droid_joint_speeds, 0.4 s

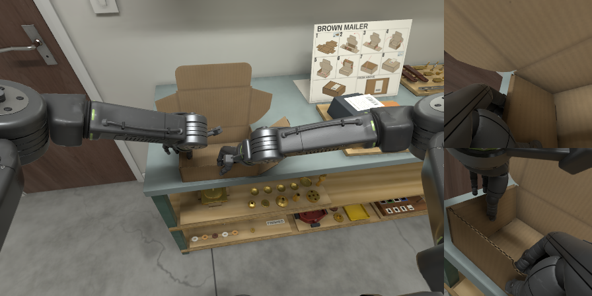R joints 90 43 -114 115 48 -40 90, 475 -55 40, -17 35 -92, 97 21 -10, 0, tips 13 34 104, 18 45 105, 3 43 104, -9 40 101, -23 42 92. L joints 96 14 -119 93 60 -80 120, 551 56 49, 0 3 -100, -85 -53 -1, 31, tips 21 -20 104, 16 -66 105, 3 -60 104, -10 -95 99, -23 -63 92. Torso joints 676. Base. Head -8 49. Camera 130 -11 544, 65 -9 -75, -13 -99 0

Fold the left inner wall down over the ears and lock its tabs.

[0.00, 0.00, 0.00, 0.00, 0.01, 0.00, 0.00, 1.00, 0.000, 0.000, 0.000, -0.002, -0.002, -0.003, 0.000, 0.000, 0.000, 0.000, 0.003, 0.001, 0.000, 0.000, 0.000, 0.06, -0.08, -0.13, -0.05, 0.14, 0.05, 0.20, 1.00, 0.001, -0.063, -0.029, 0.000, 0.033, -0.008, 0.000, 0.017, -0.004, 0.000, 0.037, 0.009, 0.000, 0.011, 0.000, -0.001, 0.000, 0.000, 0.000, 0.00, 0.00]
